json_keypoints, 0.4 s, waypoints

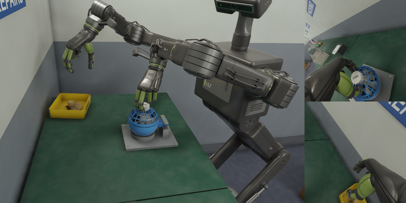R 586 -217 1066, 0 0 -100, 98 20 0, 60, tips 15 9 125, 24 85 125, 6 84 125, -10 40 66, -21 39 59. L 387 -66 947, 0 -1 -100, -77 -64 1, 48, tips 15 -15 124, 24 -78 125, 6 -78 125, -10 -40 66, -21 -39 60. Camera 755 671 1381, -43 -78 -45, -89 45 6
{"right": {"points": [585.9, -217.2, 1186.0, 546.5, -225.3, 1066.1, 624.8, -209.0, 1065.9], "thumb": [14.6, 9.5, 124.8], "index": [23.9, 84.7, 125.3], "middle": [6.4, 84.2, 125.4], "ring": [-10.0, 39.9, 66.1], "little": [-21.2, 39.5, 59.4]}, "left": {"points": [387.0, -64.3, 1066.9, 361.3, -87.3, 947.1, 413.0, -43.9, 946.7], "thumb": [14.9, -15.2, 124.1], "index": [23.8, -77.8, 125.4], "middle": [6.2, -77.6, 125.0], "ring": [-9.6, -40.4, 65.7], "little": [-21.0, -38.7, 59.9]}}

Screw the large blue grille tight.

{"right": {"points": [586.3, -217.0, 1186.0, 547.0, -225.1, 1066.1, 625.0, -208.8, 1066.0], "thumb": [14.7, 9.6, 124.8], "index": [23.1, 85.2, 126.0], "ring": [-10.1, 39.8, 66.1], "little": [-20.9, 39.5, 59.5]}, "left": {"points": [388.0, -64.7, 1066.6, 385.4, -96.8, 946.7, 389.3, -33.5, 946.4], "thumb": [15.4, -21.7, 123.6], "index": [23.3, -74.8, 124.9], "middle": [6.2, -75.0, 124.5], "ring": [-9.7, -40.4, 65.2], "little": [-20.8, -38.6, 59.9]}}
